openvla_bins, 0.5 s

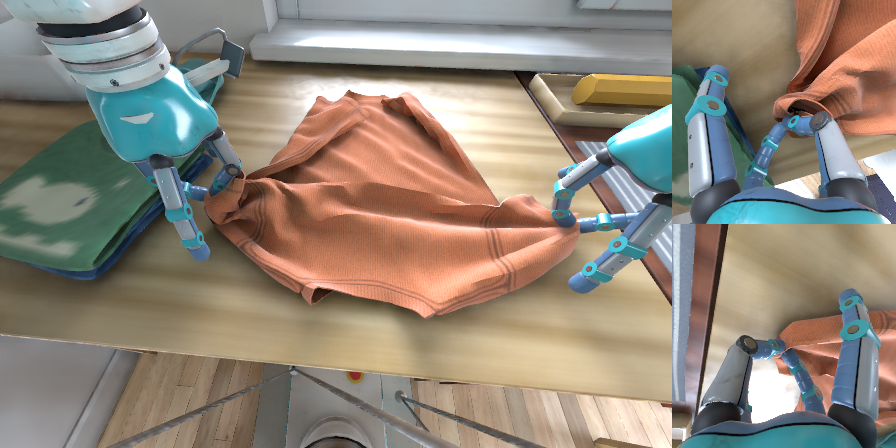R 257 -2 260, -9 55 83, -90 -40 16, 0, tips 0 -8 120, 76 0 122, 0 5 119, -83 0 119. L -145 -35 273, 1 57 82, 98 -16 10, 0, tips 0 7 120, 76 0 122, 0 -5 119, -76 0 121. Base. Head 0 56. Camera 240, 0 -56 -83

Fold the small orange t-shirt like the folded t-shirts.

128 128 128 128 128 128 66 128 97 146 144 128 117 128 167 155 120 128 122 128 128 128 128 128 128 67 128 158 146 143 128 119 128 88 156 112 128 118 128 128 128 128 128
